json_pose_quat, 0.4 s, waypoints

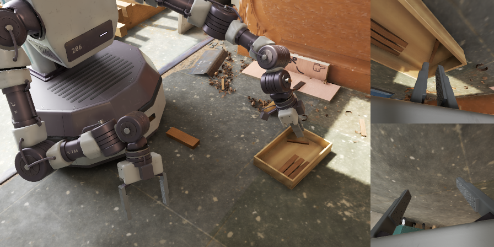R 505 -215 103, 34 -34 -88, 31 92 -24, 104. L 701 324 44, 41 16 -90, -37 93 -1, 17. Camera 980 -510 862, -52 54 -66, 77 63 -10
{"right": {"position": [0.505, -0.215, 0.103], "rotation": [0.197, 0.128, 0.960, -0.153], "gripper": 0.104}, "left": {"position": [0.701, 0.324, 0.044], "rotation": [0.222, -0.184, 0.957, 0.040], "gripper": 0.017}}

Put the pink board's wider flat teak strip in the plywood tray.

{"left": {"position": [0.651, 0.382, 0.084], "rotation": [0.231, -0.169, 0.957, 0.039], "gripper": 0.028}}
